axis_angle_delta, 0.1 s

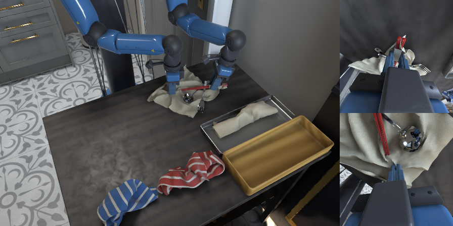R 410 79 23, 0 0 -100, 92 -38 0, 2. L 470 244 33, -10 -22 -97, 91 -42 0, 16. Base. Camera 1104 -284 790, -58 30 -76, 46 89 -1

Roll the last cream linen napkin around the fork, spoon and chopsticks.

right position: 0.0 0.0 0.0; rotation: -0.06 -0.77 -0.63 0.1; gripper: 0.4
left position: 0.2 0.5 0.2; rotation: 0.01 0.37 -0.93 0.1; gripper: 1.0
base: 0.0 0.0 0.0
